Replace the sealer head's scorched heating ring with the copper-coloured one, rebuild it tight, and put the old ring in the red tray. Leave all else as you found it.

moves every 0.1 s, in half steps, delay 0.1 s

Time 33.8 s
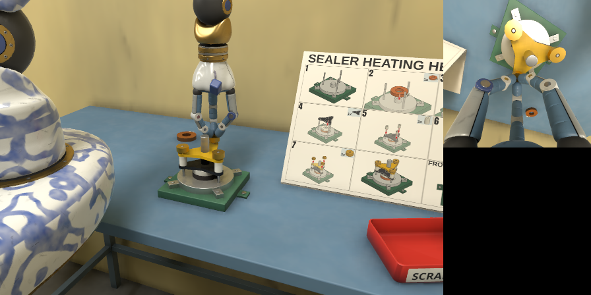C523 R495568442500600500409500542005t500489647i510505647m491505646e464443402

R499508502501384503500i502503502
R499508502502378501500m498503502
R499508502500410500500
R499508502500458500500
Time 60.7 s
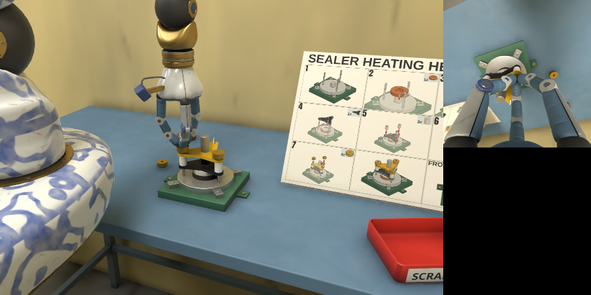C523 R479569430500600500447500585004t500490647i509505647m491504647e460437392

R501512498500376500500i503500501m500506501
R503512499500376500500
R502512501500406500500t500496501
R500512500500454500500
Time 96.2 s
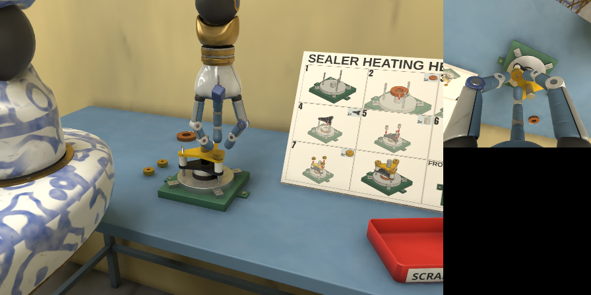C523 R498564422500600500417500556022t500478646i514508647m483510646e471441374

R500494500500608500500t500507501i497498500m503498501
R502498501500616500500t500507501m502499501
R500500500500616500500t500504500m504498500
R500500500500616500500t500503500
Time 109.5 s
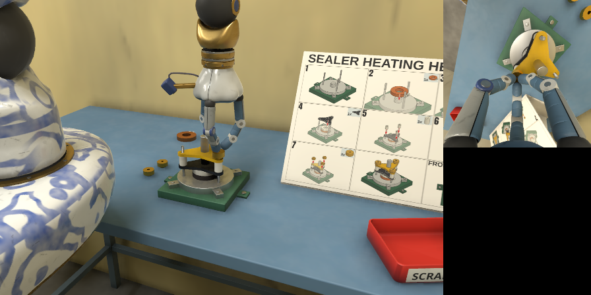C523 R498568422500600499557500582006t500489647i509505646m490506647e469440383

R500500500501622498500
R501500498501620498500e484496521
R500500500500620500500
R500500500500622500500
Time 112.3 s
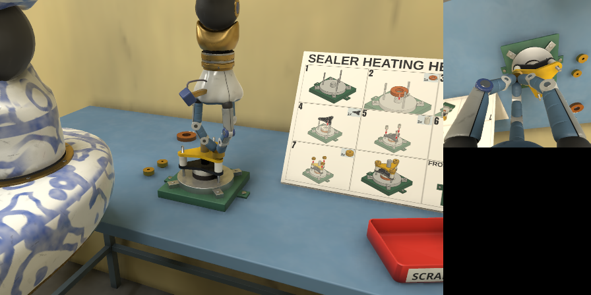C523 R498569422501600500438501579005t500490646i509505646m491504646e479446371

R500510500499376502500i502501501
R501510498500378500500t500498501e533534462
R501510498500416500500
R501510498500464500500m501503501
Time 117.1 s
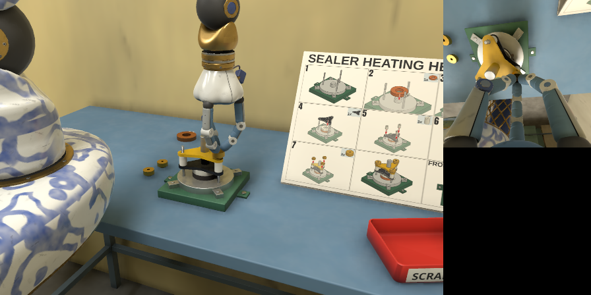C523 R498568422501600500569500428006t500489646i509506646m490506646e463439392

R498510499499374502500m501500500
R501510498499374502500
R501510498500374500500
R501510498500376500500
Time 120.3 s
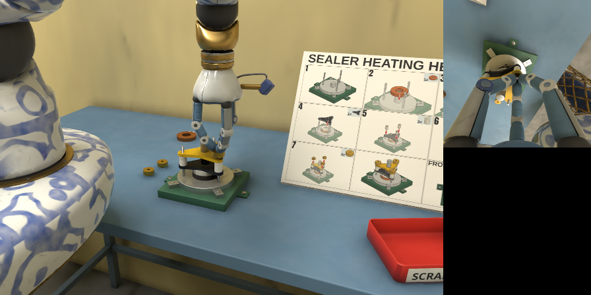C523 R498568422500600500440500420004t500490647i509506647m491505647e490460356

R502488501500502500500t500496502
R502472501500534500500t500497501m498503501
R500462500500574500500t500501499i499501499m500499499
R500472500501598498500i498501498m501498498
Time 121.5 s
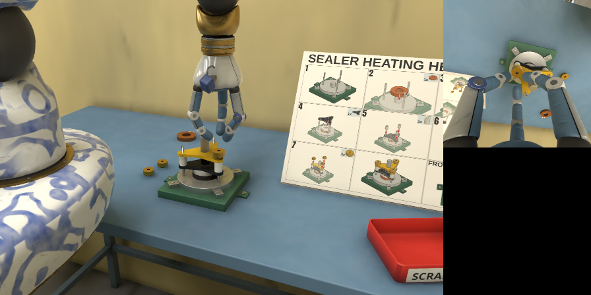C523 R498562422500600500431500572025t500479647i517510647m483510647e475443368

R501514498500602500500i501501500
R500522500498570499500
R500526500
R500528500500506500500
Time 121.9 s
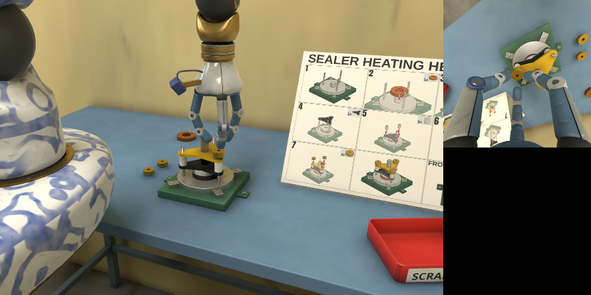C523 R498566422500600499485501599027t500478647i519511647m481511647e472442374

R498526499
R498520499
R500512500t500503500i499499500m502499500
R500506500t500506500i496497500m504497500
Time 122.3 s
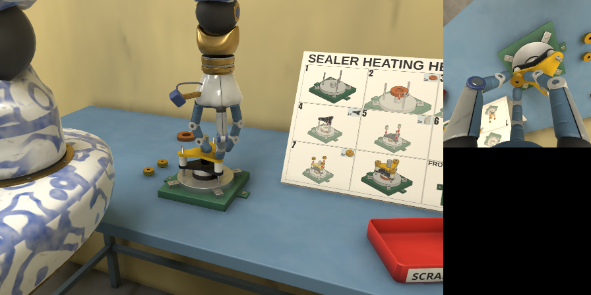C523 R498571422500600500486500599027t500479647i519511647m482511647e476444377

Rm504497500
Rt500501500i496498500m505497500
Rt500503498i497499498m504498498
Rt500507497i493496496m508495496
R500500500500496500500t500511495i489494494m511493493
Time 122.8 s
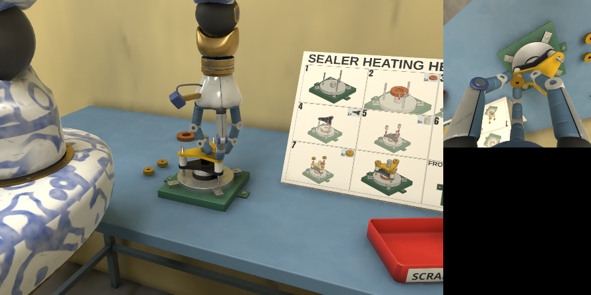C523 R498571422500600500485500599021t500482647i517509647m484510647e476444377

R500500500500470500500
R502500501500434500500e517512477
R502500501500414500500t500509496
R500500500500410500500
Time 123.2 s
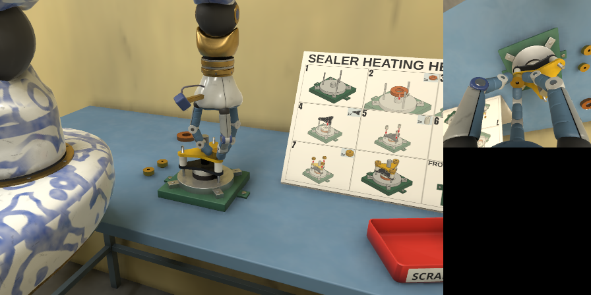C523 R498571422500600499455501589020t500483647i516509646m485509646e479446373

R499498502500408500500
R499498502500412500500
R500492500500440500500e514512474
R500484500500474500500e503502479
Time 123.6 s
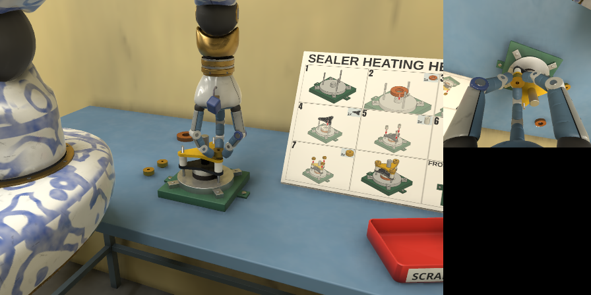C523 R498571422501600499410501545020t500483647i516509646m485509646e482449368

R500472500e487490485
R499460502e475482487
R500460500e475482487
R501468498e481486489
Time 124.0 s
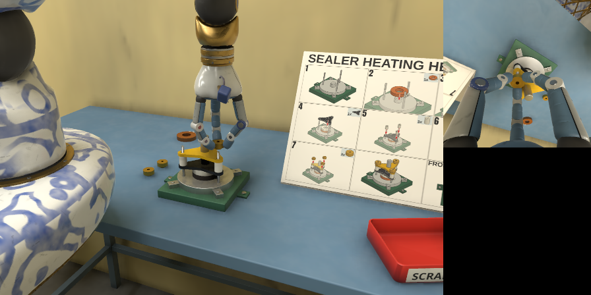C523 R498564422501600500408501539020t500483647i516509646m484509646e478446365

R500482500e490492493
Re496498498
hold
hold
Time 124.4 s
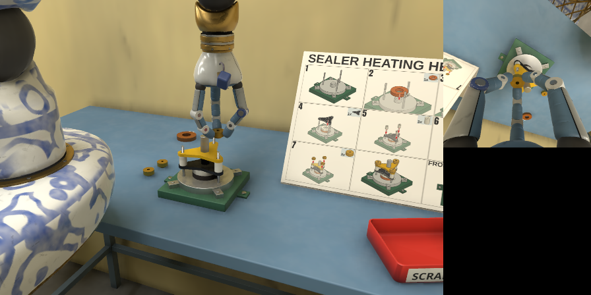C523 R498561422501600500408501540020t500483647i516509646m484509646e477445364

R482498510499506502500
R460498521499512502500
R432500537500518500500
R411504550502524501500
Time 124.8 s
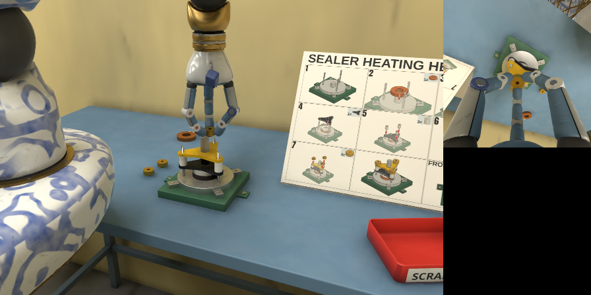C523 R490561426500600499412501547020t500483647i516509646m484509646e474443369

R400522555502528501500
R400542555500528500500
R403558553499526502500
R409566551501526503500e505526604
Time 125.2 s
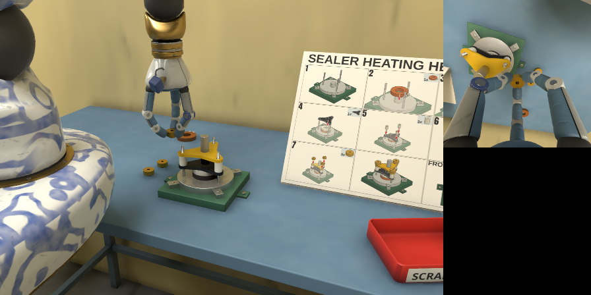C523 R469569438500600499423501563020t500483647i516509646m484509646e471443388

R410568549502526501500e495532612
R410568549500524500500e478534615
R418560544500522500500e465534605
R436550534502518501500e464530585
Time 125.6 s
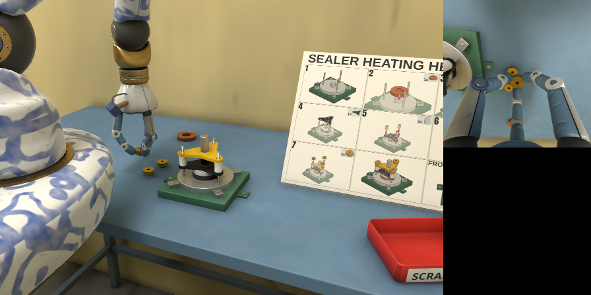C523 R450584448500600499435501576020t500483647i516509646m484509646e467450412

R460542519502512501500e474526561
R483538508e485524543
R495532502e490520531
R497522501t500507497i492496496m508494496e493514521
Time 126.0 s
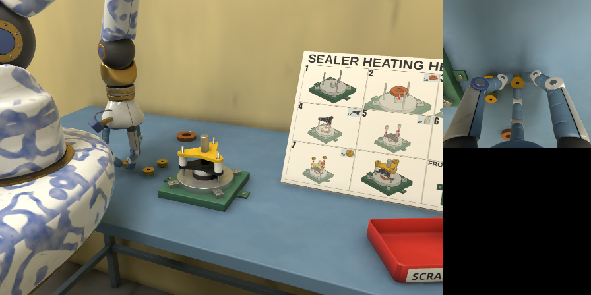C523 R445592451499600500439500580020t500483647i516509646m484509646e463456423

R500512500t500502499i497499499m503498499e496508509
Rt500499500i501500500m499500500e497502503
Ri501501500m499501500
Rt500498500i501501500m498501500
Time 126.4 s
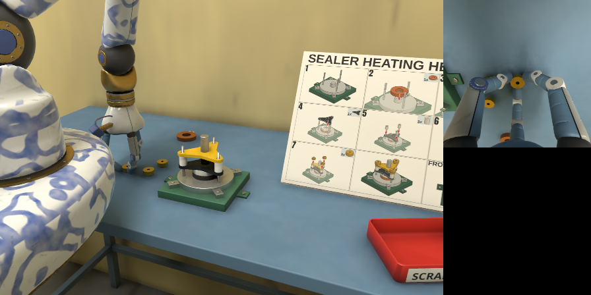C523 R445594451499600500439500580023t500482647i518510646m483510647e463457424

R500500500t500497500i502501500m498501500
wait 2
Rt500499500i499500500
Ri499500500
Ri499500500
Ri501500500
Ri501500500
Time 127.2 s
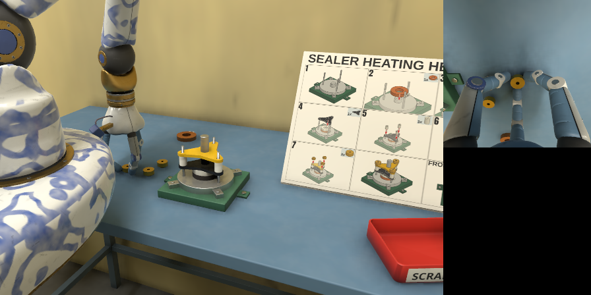C523 R445594451499600500439500579027t500478647i519511646m481511647e463457424

R500496500
R500482500
R505464498t500503500i498499500m502498500
R522448490t500503499i497499499m503498499
R541438482t500506498i493496497m507495497
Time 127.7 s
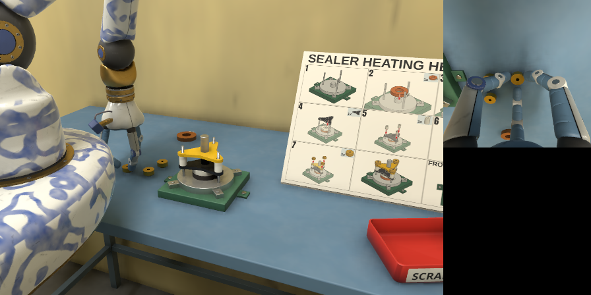C523 R445589451500600500439500579026t500480647i519510646m482511647e464452417

R563436472t500501500i499500500m501499500
R579440466t500503499i497498499m503498499e531468402
R588442461t500499501i501501502m498501502e526474400
R591444460t500499501e517476405
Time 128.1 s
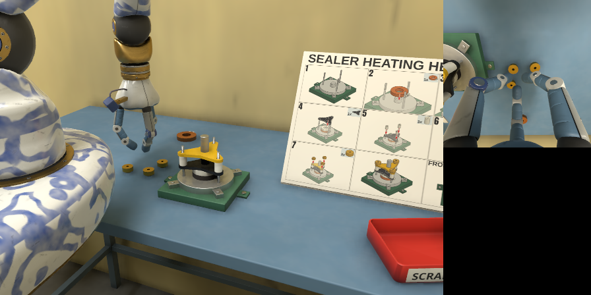C523 R457577446500600500439500579019t500483646i515509645m485508646e469446402

R591444460e508480411
R593446461e502484419
R590454462e502490433
R582468465e506498448
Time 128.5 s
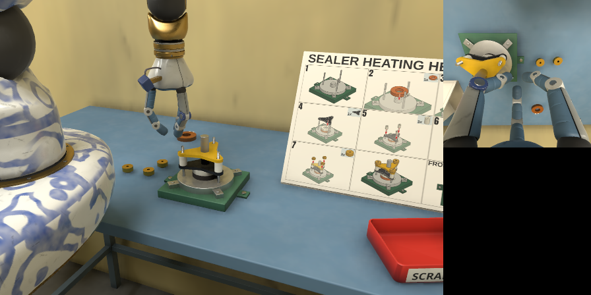C523 R479564437499600500439499579021t500482647i516509647m484509647e471441380

R565482473e510502465
R541492482e509504480
R522498490
hold
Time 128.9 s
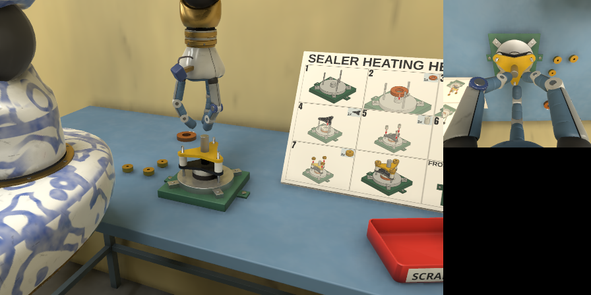C523 R491560431499600500439499579021t500482647i516509647m484509647e473442375

hold
hold
hold
R500520500501500498500
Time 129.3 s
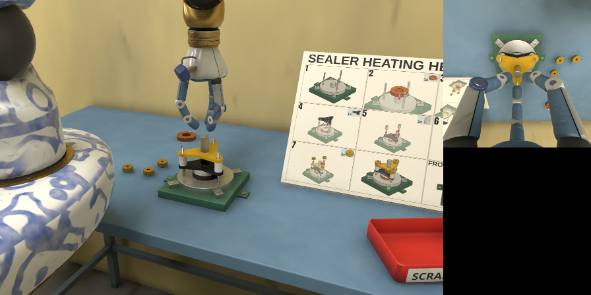C523 R491560431499600500439500579021t500482647i516509647m484509647e473442375

R500540500
R500544500501500498500
R500534500
R498516499
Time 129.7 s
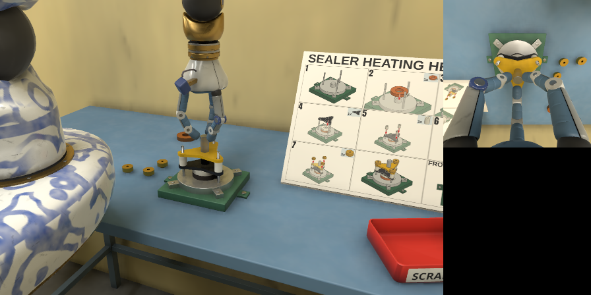C523 R491568431500600500439500580021t500482647i516509647m484509647e477445378

hold
R500500500
Rt500503500i497498500m503498500
Rt500506500i495497500m505497500
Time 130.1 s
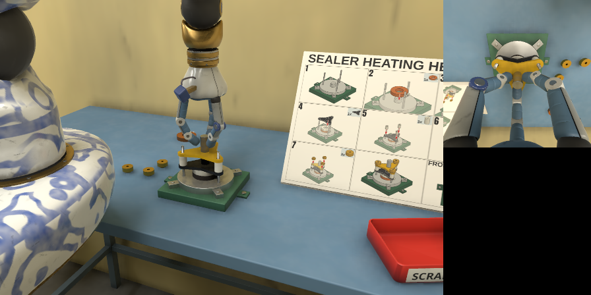C523 R491569431501600500439500580020t500482647i515509647m484509647e477445379

Rm505497500
Rt500506499i499499499m506497499
Rt500503498i495497497m505498497
Rt500506496i490494494m509495494
R500498500
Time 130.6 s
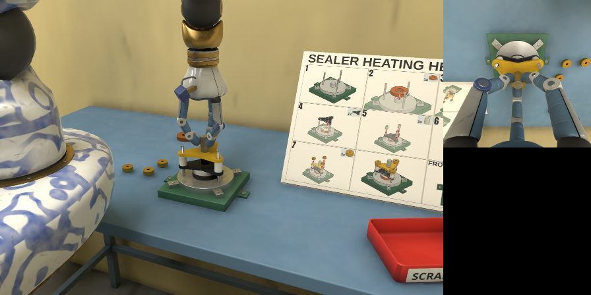C523 R491569431501600500439500580014t500486647i514508647m488507647e477445379

R500484500
R500470500t500507497
R500460500t500506497i491495496m508496496
R500458500t500507497
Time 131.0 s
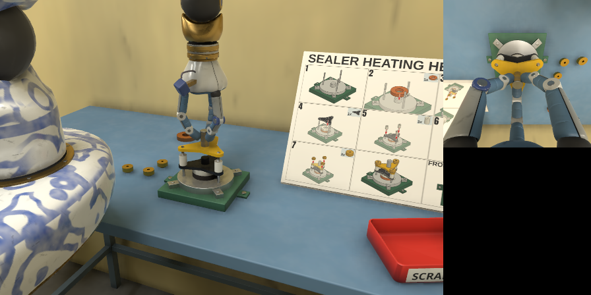C523 R491564431501600500439500580013t500486646i513508647m488507646e474443377

R500472500i489494495m510495495
Rt500508496i488493493m511495494
R500498500t500509496m511494494
hold
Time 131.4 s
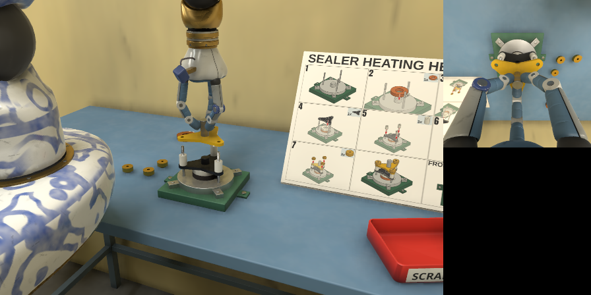C523 R491560431501600500439500579013t500486646i513507647m488507646e472441375

R497498501
R487500514
R474502532
R455506556
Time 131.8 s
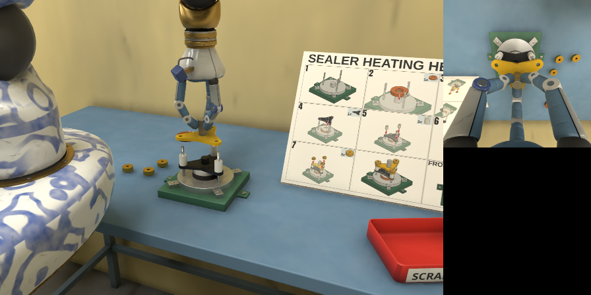C523 R488561434501600500439500580013t500486646i513508647m488507646e472441378

R439510576e510516560
R430518585499500502500
R427526588
R427536588500500500500
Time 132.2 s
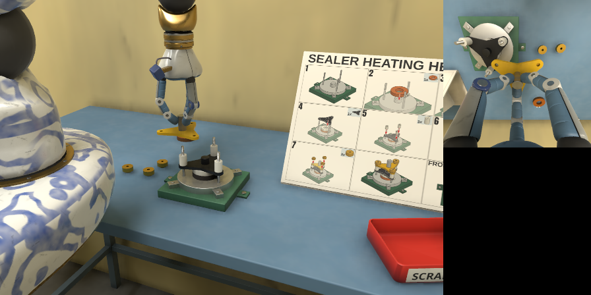C523 R474565452500600499439500580013t500486646i513508647m488507646e474446393

R428542586
R429544584
R429544584e492550591
R430546585
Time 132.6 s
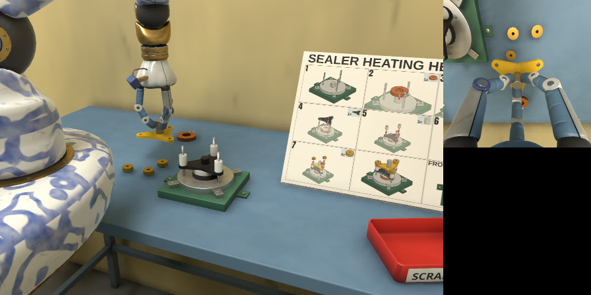C523 R458575470500600499439501580013t500486646i513508647m488507646e473455414

R434544582
R442538568
R454532552
R475528530
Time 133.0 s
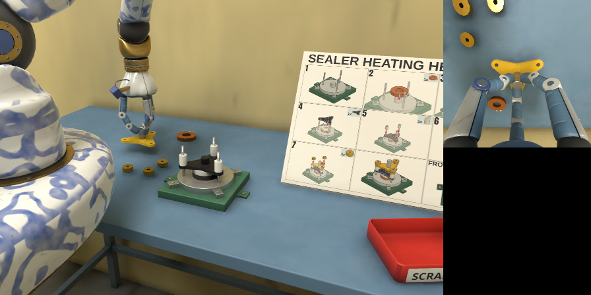C523 R447583483500600499439501580013t500486646i513508647m488507646e469464427

R492528512
R498524504
R500520500t500506497i491495496m509496496
R501512498t500502499i497498499m503499499
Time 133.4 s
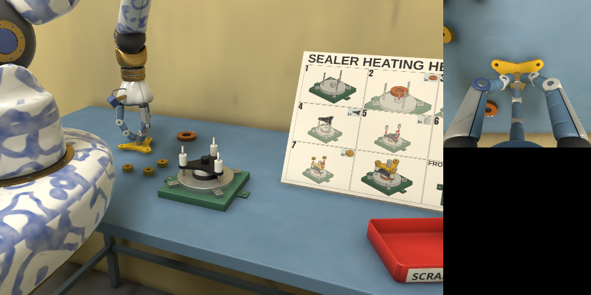C523 R444589486500600499439501580013t500486646i513508647m488507646e467470433

Rt500499500i501500500m499500500
Rt500499500i501501500m499501500
Rt500498500i502501500m498501500
Rt500498500
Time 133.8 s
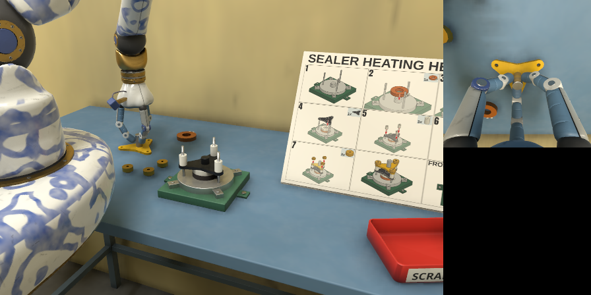C523 R445590486500600500439500580017t500484646i515509647m485508647e467470433

Rt500498500i502501500m498501500
Ri501500500
Rt500499500
hold
Rm500501500
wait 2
R500480500
R503460499
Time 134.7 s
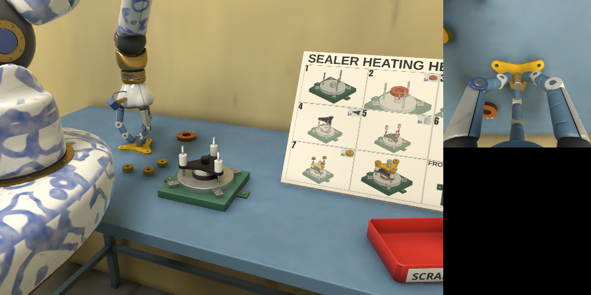C523 R445590486500600500439500580021t500482647i516509647m484509647e467469432

R514448489
R529444476t500501500i499500500m501499500e518464456
R551454455e529462441
R570466438e533464432
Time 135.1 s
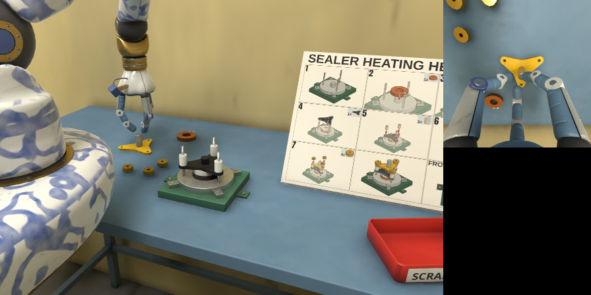C523 R449578483500600500439500580020t500482646i516509647m484509647e470461423

R582472427
R585474425
R586476423
R585476425
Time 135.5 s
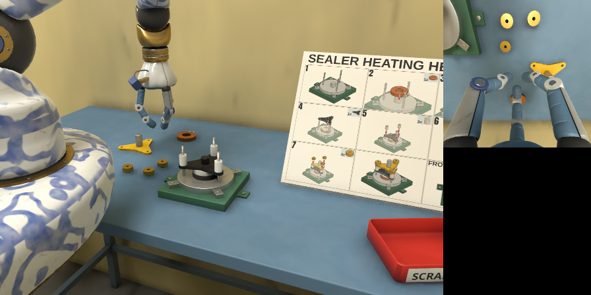C523 R466573467500600500439500580019t500483646i515509647m485508647e476453406

R586474423
R585476425e518484422
R581478429e515490428
R574484435
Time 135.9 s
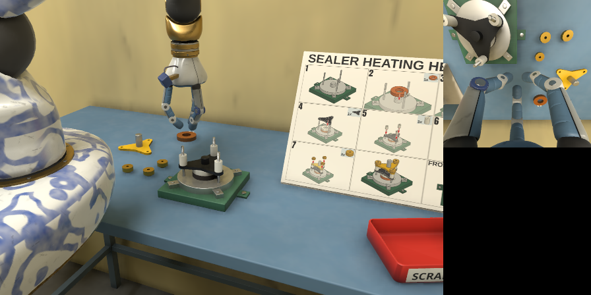C523 R485568451500600500439500580019t500483646i515509647m485508647e480449389

R556490451
R536496468
R518498484
R507500494
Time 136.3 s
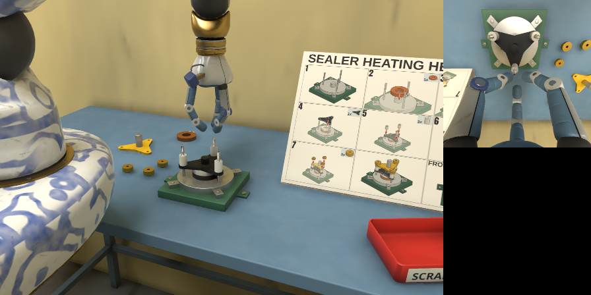C523 R496566442500600500439500580019t500483646i515509647m485508647e481449383

hold
hold
hold
R497514501
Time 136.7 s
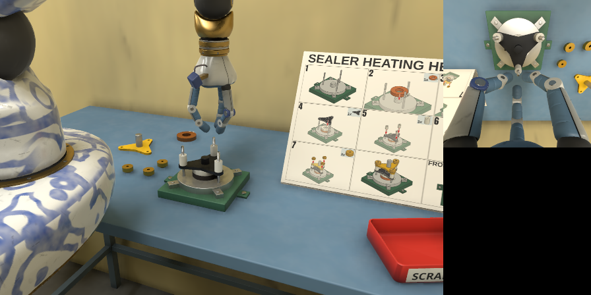C523 R496566442500600500439500580019t500483646i515509647m485508647e481449383

R495532502
R497546501
R500550500
R500540500
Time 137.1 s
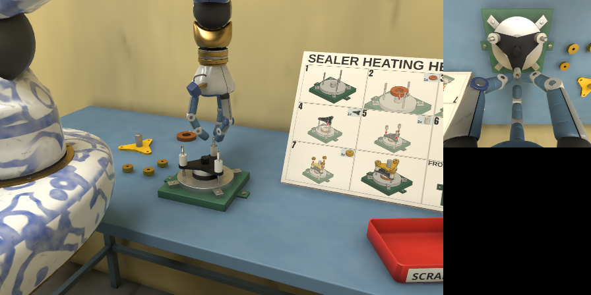C523 R495573442500600499439501580019t500483646i515509647m485508647e484453387

R497526501
hold
R500502500
R501500498
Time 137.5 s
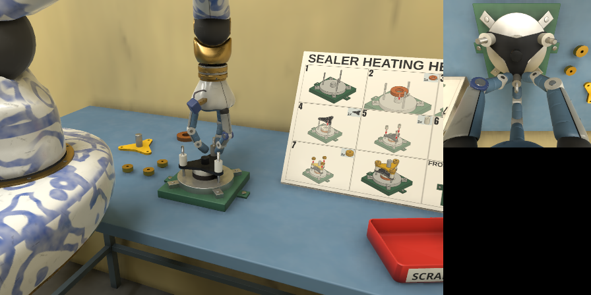C523 R495578442500600500439501580019t500483646i515509647m485508647e485455389

Rt500503500i497498500m503498500
Rt500505500i495497500m505497500
Rm505497500
Rt500501500i495497499m501500499
Rt500502499i496498498m504498498
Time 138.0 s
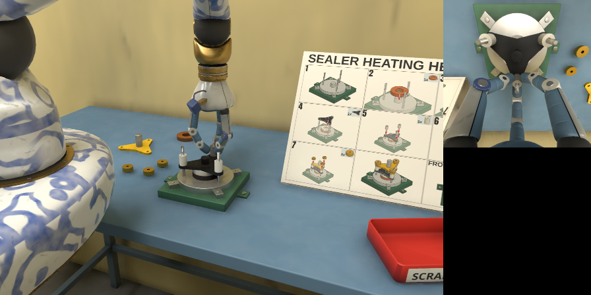C523 R495578442500600500439501580013t500486647i513507647m487507648e485455389

Rt500506497i492496495m508495495
R500498500t500507497i492495495m510494495
R500488500t500507497
R500474500
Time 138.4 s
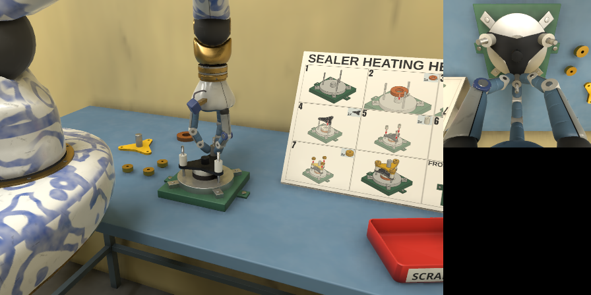C523 R495578442500600499439501580011t500486647i511507647m488506647e485454389

R500456500
R500444500e482476472
R500448500
R500460500t500508496i491494495m510494495
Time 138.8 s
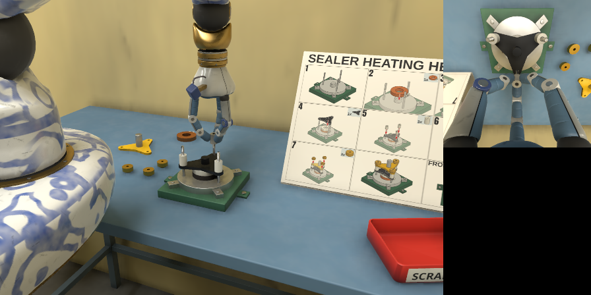C523 R495568442501600500439501580011t500486647i511507647m488506647e481449383

R502478501t500509496i490494495m511494494
R500492500t500507497i493495496m508495496
hold
R500500500
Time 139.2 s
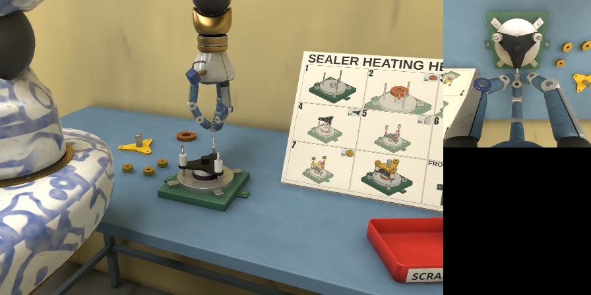C523 R495564442500600500439500580011t500487647i511507647m488506647e480448382

R497500501
R482502510
R460508519
R434524534
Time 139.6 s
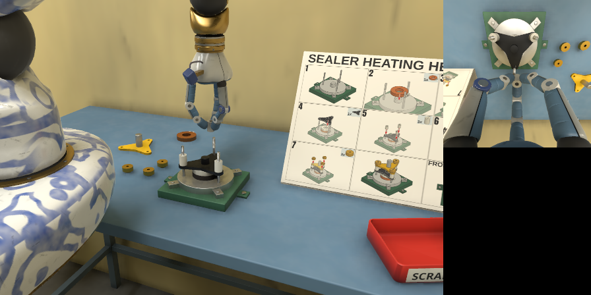C523 R491565444500600500439501580011t500486647i512507647m488506647e479448385

R415538542
R406550547502500501500
R401556547t500508496i491494495m510494495
R401558547t500509495i490494494m511493494e486530588
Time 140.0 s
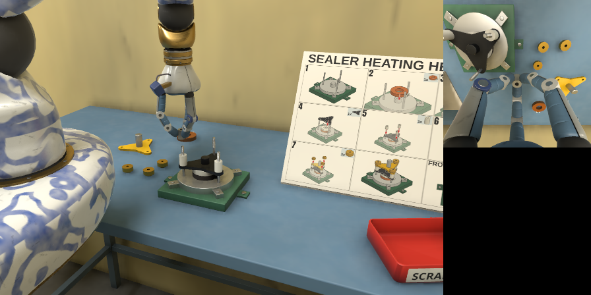C523 R472575453500600500439500580011t500486647i511507647m488506647e476450400

R404556546i489493494e479534589
R415550542e473532582
R431542535e471528568
R458536520i490493494e480524548
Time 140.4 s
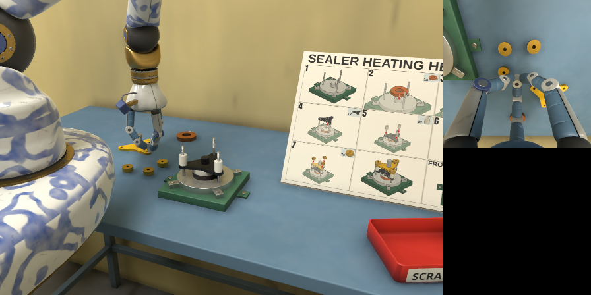C523 R454586462500600500440500580010t500487646i511507647m488506647e471457418

R481534507e492522532
R495528502
R500524500t500506497i493496496m507495496
Rt500502499i498499499m502498499
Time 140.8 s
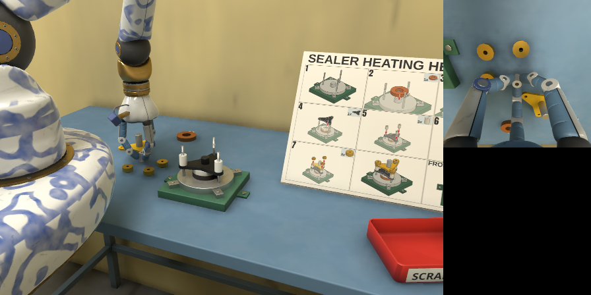C523 R451593463500600500439500580010t500487646i511507647m488506647e470461423

Rt500499500i501500500m499500500
Rt500499500i501501500m499501500
Rt500498500i501501500m498501500
Rt500498500i502501500m498501500
R500500500
